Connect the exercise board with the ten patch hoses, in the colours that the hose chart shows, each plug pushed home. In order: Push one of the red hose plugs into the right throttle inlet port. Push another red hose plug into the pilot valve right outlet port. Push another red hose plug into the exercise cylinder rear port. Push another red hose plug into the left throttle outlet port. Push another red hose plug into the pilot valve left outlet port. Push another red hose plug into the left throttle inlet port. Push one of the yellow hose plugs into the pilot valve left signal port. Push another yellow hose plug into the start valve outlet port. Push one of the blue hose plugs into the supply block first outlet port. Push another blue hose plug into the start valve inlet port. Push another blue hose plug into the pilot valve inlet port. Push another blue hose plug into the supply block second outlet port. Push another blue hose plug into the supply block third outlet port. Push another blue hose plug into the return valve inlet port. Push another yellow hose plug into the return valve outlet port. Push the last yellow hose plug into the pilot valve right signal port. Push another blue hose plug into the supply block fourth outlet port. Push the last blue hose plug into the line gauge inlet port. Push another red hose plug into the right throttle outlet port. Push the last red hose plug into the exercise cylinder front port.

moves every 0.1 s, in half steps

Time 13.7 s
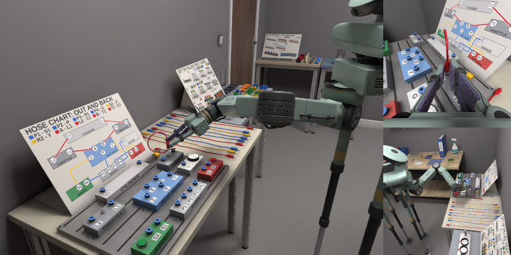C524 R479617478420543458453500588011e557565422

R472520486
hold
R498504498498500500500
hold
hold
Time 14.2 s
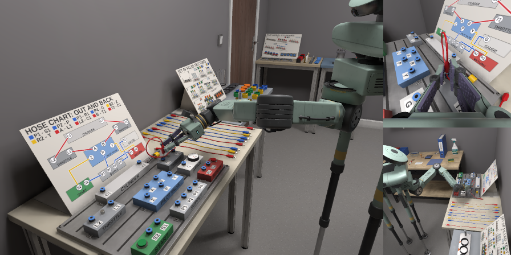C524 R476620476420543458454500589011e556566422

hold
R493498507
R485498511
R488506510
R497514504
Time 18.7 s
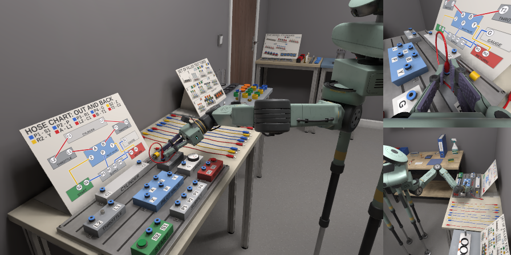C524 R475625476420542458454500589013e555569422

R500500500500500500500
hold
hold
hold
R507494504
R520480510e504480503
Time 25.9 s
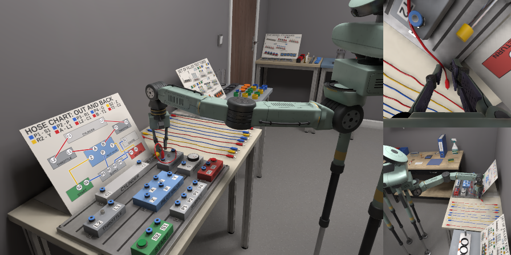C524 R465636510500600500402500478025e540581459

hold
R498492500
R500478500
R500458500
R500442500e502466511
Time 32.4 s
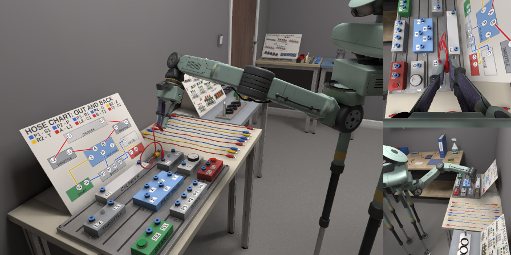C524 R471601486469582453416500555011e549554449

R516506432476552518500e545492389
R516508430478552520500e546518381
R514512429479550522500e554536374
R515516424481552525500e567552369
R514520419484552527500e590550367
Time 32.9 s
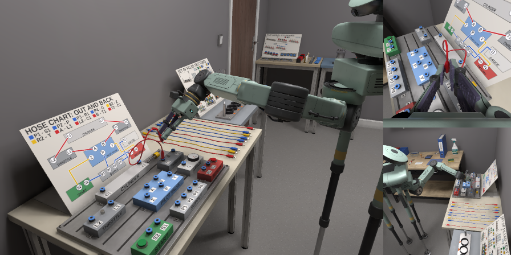C524 R475603467433564461450500587011e562558418

R515526415486552530500e611546371
R513540417488550530500
R510554418492548529500
R498562428496534520500
R485558442498518510500
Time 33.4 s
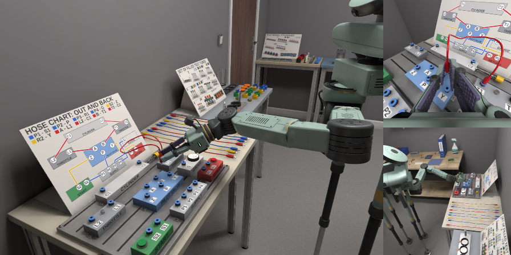C524 R477615447411543487486500599011e591573390

R473542464
R471524484
R479510494
hold
hold
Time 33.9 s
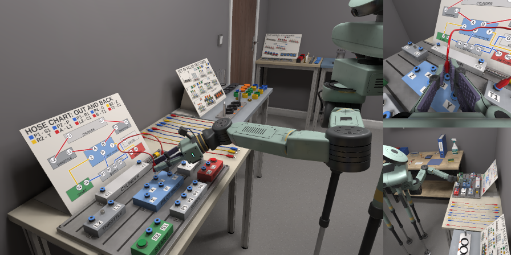C524 R472620443411543488487501599011e592578389

hold
hold
hold
hold
hold
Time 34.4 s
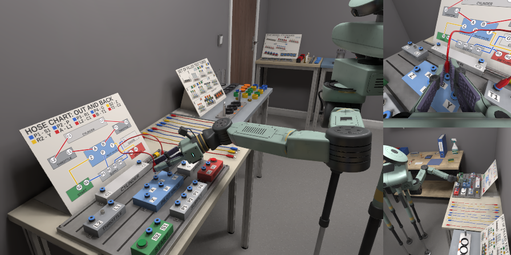C524 R472620443411543488487501599011e592578389

hold
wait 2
R502508500
R504514501500500502500
R502518500
R496516499
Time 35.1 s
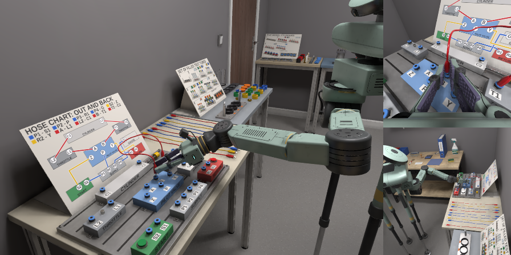C524 R472622443410542488487500599011e592580389

R496518499500500498500
R498522500501500496500
R500526498501500494500
R500526498
R500526498500498498500
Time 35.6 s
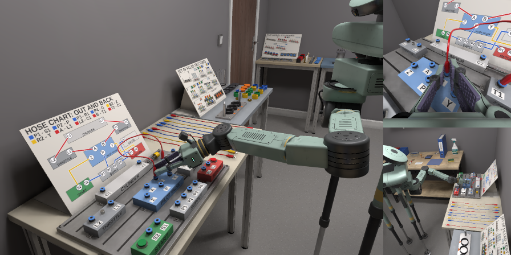C524 R472624443410542488487500599011e591582389

R502526498500498502500
R500524498501500494500
R496516497503500484500
R495516497502500478500
R495516497502498480500
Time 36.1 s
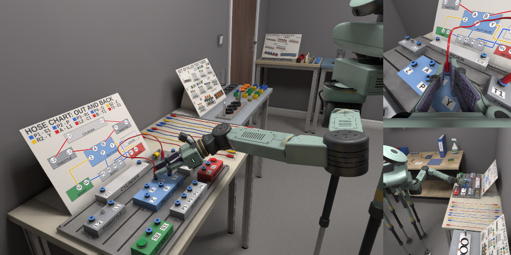C524 R472625443412546488487500599011e590580390

R496518497502498490500
R498516498500500502500
R500510498498500510500
R500504498500500508500
R498500500501500504500
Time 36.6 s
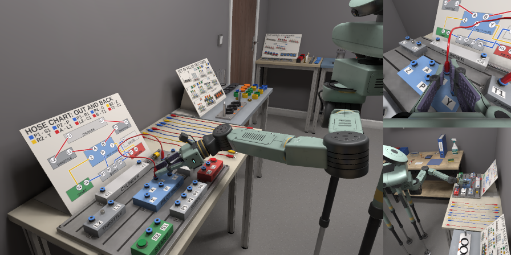C524 R472625443411543488487500599011e591582389

hold
hold
R498500500500500502513
hold
hold
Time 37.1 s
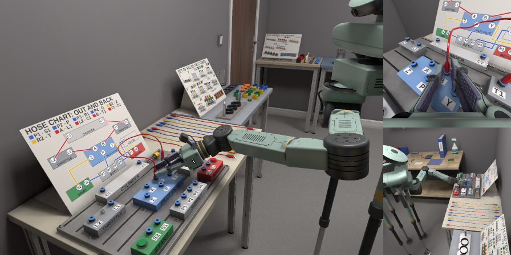C524 R472625443410542488487500599020e591583389

hold
R502498500
R516488501
R536472503500500498500
R566456509501500496500
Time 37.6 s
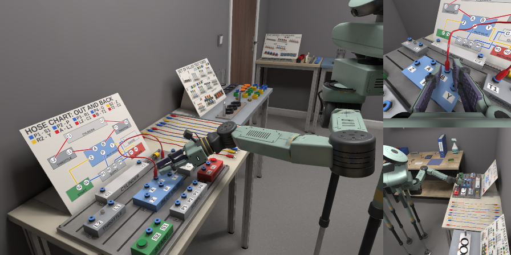C524 R477622444410543488487500599024e594581388

R589446516502502492500
R601450534502510478500
R607460558505516464500
R600476579507520454500e528426514
R592486590507524446500e496476509
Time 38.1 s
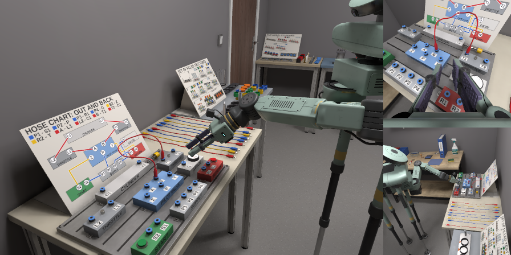C524 R503611457424565500498498600024e607561388

R583492594505526442500e467488514
R575494594503526444500e446480524
R571496594501526443500e421500529
R566500591501526443500
R563502592500528441500
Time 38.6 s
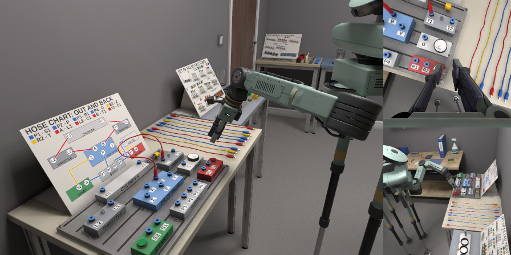C524 R522611480466593514518492598024e593559394

R561504592495526442500
R563506592493526444500e397488575
R564512596491526443500e395492587
R566520599489526445500e395502599
R566528601488524447500e397516610
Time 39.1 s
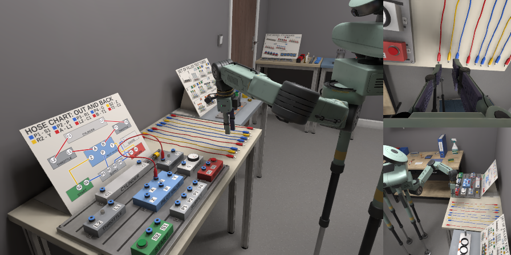C524 R536613502512599510533487593024e567557414

R566544599487524451500e404532613
R560558589488520457500e417546608
R547568571490516467500e438550587
R531568547492510478500e459544563
R516558524
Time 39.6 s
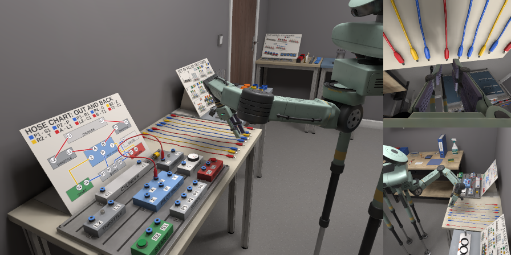C524 R550628522546589495543483589024e547568439

R504540509
R502522500
hold
hold
hold
R498512502500498500500
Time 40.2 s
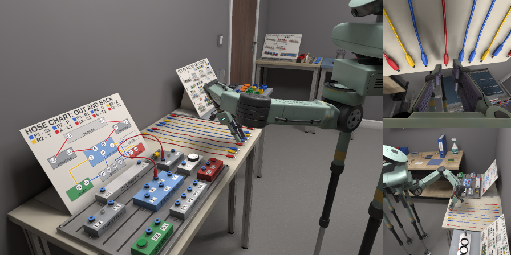C524 R551633523546589495543483588024e546571440

R497524504500496500500
R497526504
R500520500e500502498
R500516500
R500512500
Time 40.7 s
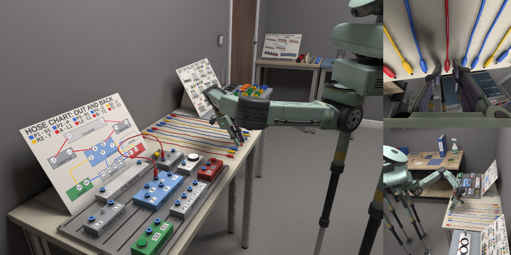C524 R551638524546589495542483589024e546573440

hold
R500504500
hold
hold
R500504500500500500476
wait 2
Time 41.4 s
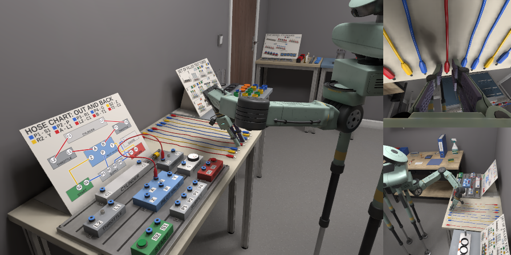C524 R551639524546589496542483589018e545574440

hold
hold
hold
hold
hold
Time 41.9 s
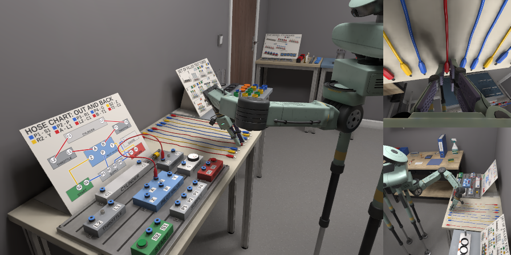C524 R551639524546589496542482589011e545574440

R499492496
R499472496
R496438497502498502500e510466492
R493406493502498509500e518448483
R488384487505496513500e527434477
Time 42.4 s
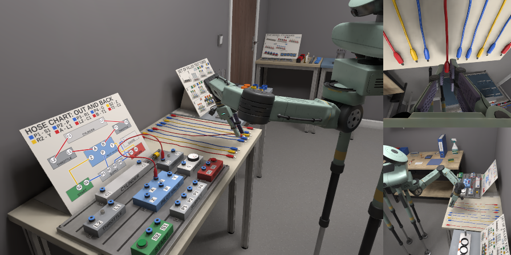C524 R550628523544590497541483589011e548568438

R487378485507494518500e536428473
R485370483506494520500e536436473
R483368482507494524500e530460473
R480368480507492524500e529462475
R474374475507492526500e537452477
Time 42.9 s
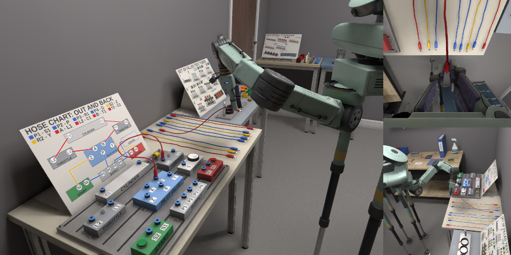C524 R545591518523597506539485591011e556554431

R464378464507492528500e546444474
R452392454508492530500e547456471
R433408440508490532500e544472462
R419434427508490532500e540492455
R406464418507490534500e537510446
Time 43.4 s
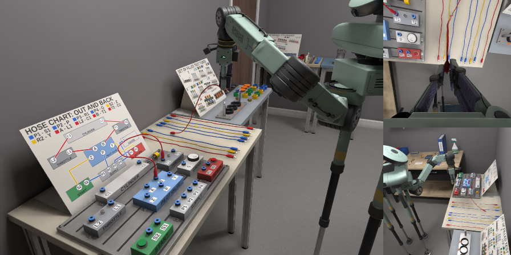C524 R532569505498599514535488593011e567544422

R399490413507490534500e534526442
R398512410507490536500e533538437
R400526411507490538500e533548435
R400536411507490538500e533556437
R399540413507490538500e532560443
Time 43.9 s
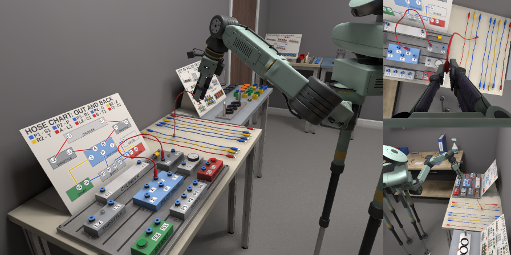C524 R506571483467592519530492595011e576554407

R401540415507490536500e528562451
R399540413505490536500e527564454
R401540415505490536500e524564462
R401540415505490536500e521566467
R402542417503490535500e520558473
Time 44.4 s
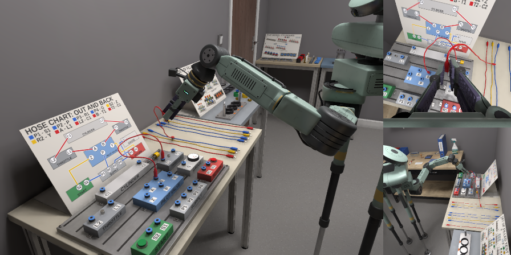C524 R481581461439577519524495597011e582570396

R400544417504490533500e516556479
R401550415502492533500e511562484
R402554417502492531500
R409560425502492529500
R411570427503492527500
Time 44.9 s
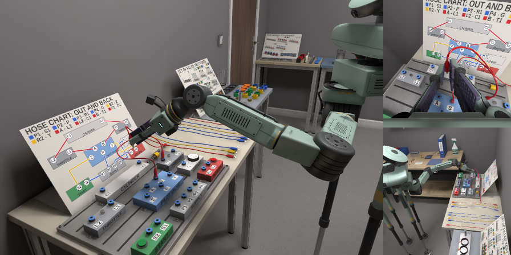C524 R453594438418556515517499599011e583585393

R417584435501492525500
R431596447500494522500
R440596462500496518500e489570516
R446584475
R451562488499498504500
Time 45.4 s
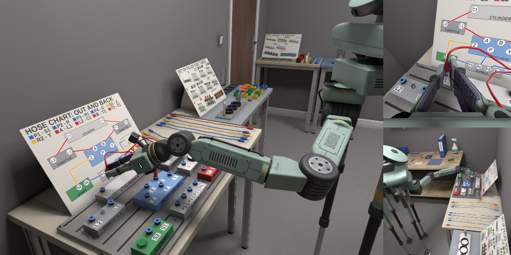C524 R437616426411543512513500599011e579603397

R458542498
R471522504
R485510505
hold
hold
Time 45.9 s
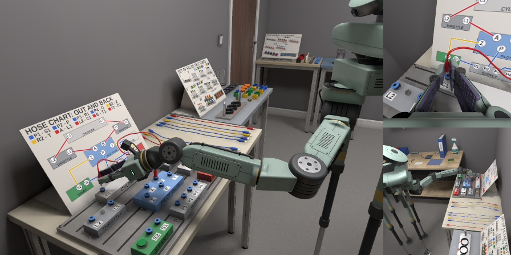C524 R431620426410543511513501599011e574605401

hold
hold
hold
hold
hold
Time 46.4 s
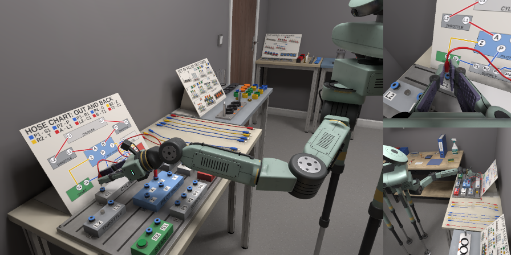C524 R431620426410543511513501599011e574605401

hold
hold
R502506500
R504512501
R502514500
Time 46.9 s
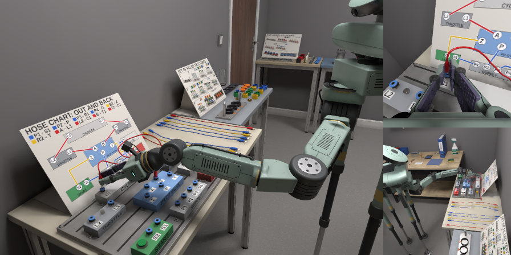C524 R432621426410543511513500599011e575605401

R496514501
R496518501500500498500
R498524502501500494500
R500530500499500494500
R500534500500500492500
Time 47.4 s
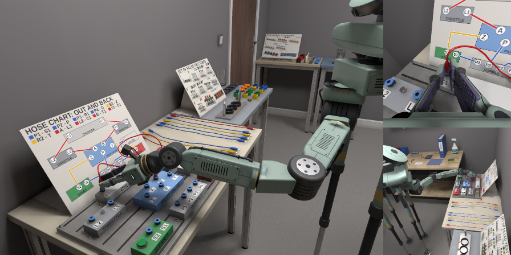C524 R431624427411544511513500599011e574607402

R500532500499500496500
R500532500
R498530500500500490500
R496518499499500485500
R498508500499500494500
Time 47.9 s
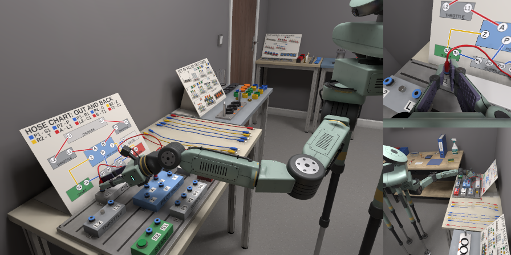C524 R431625427412547512513500599011e573606402

R502498500501500504500
R502496498501500506500
hold
R500496500500500502500
hold
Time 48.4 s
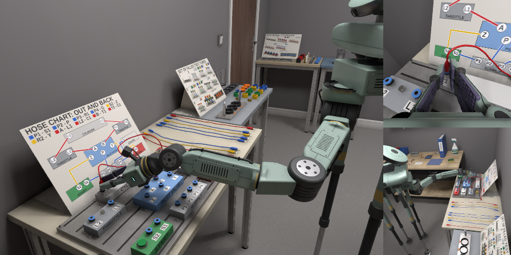C524 R432625427411544512513500599011e574607401

hold
R500496500500500502513
hold
hold
hold
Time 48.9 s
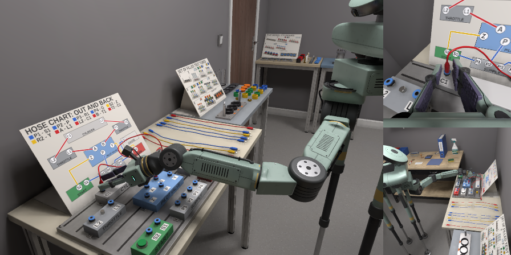C524 R431625427410543512513501599024e575608401

R504500499
R517486497
R534470494500498498500
R555442493501498496500
R570422496500494492500e544456462
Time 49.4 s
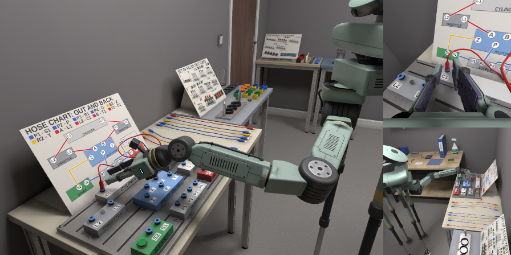C524 R440616425411544510512500599024e579606397

R578408509500486480500e526424471
R575408533502476468500e496398491
R561422571504468458500e461388521
R545446603507464453500e424392554
R528468616512464451500e406402581
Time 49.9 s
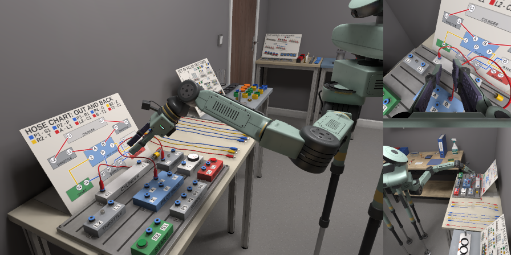C524 R455598441429570493487496599024e576583398

R520478616514462452500
R514488615518462453500
R509488616521462455500
R509496610523462456500
R508500606526464460500
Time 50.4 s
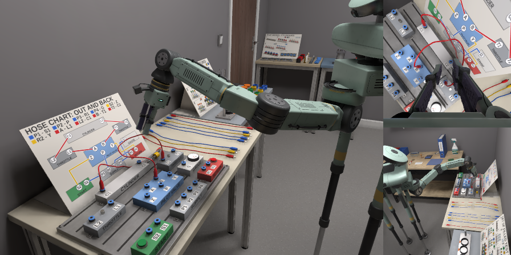C524 R459595469465593490452491587024e553569426

R506508605530464461500e449488614
R504516601531464465500
R506526601535462468500
R506538595536462471500
R505556587538464473500
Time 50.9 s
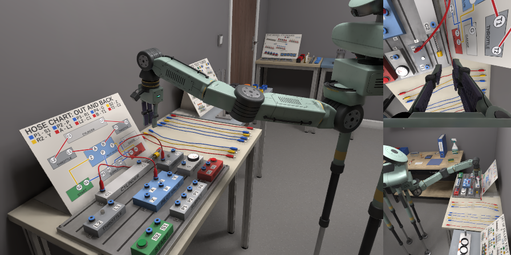C524 R460601495494599514423487563024e543570452

R506574585542464476500
R504592572542464482500e494580476
R504602564540466485500e502590462
R505596548531474490500
R505584536522484494500
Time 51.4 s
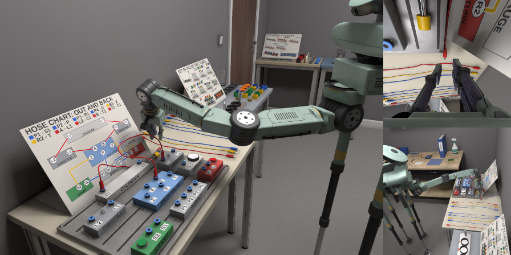C524 R462625512500590544407484534024e541590450

R500564518513492498500
R501546506
R500524500
hold
hold
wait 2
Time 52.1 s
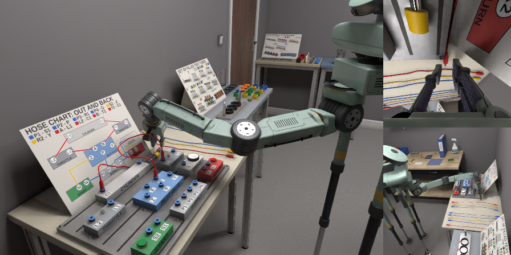C524 R462633513500588547407483532024e542598448

R500512502500498500500
R500524502500494502500
R498528500
R498522500
R500514502
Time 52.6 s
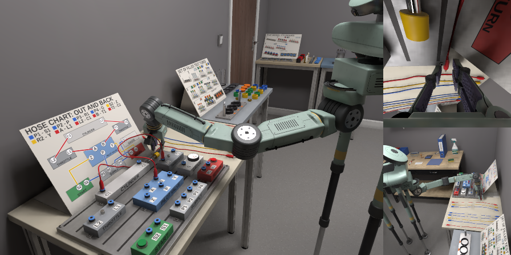C524 R461638514498588547406482529024e543601447

R502514500
R500510500
R498508500498500500500
hold
hold
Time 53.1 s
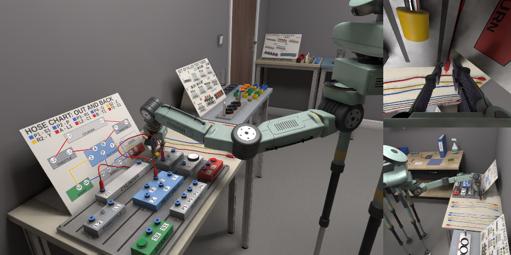C524 R462639514498588547406483529024e543602447

R498506498500500500476
hold
hold
hold
hold
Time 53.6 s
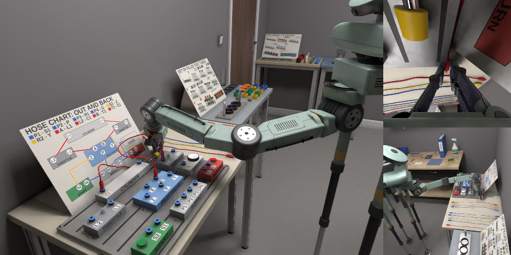C524 R462639514498588547406482529012e543602447

hold
hold
hold
hold
hold
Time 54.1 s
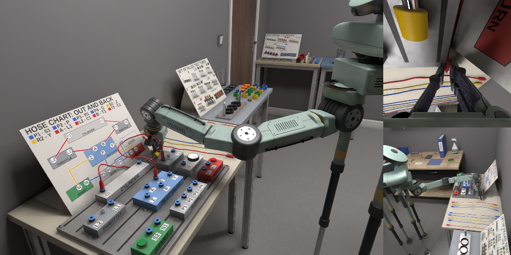C524 R462639514498588547406482530011e543602447

R499482494e496482497
R498456491498500500500
R496418479489502502500
R494394466483506505500
R490384449472510507500
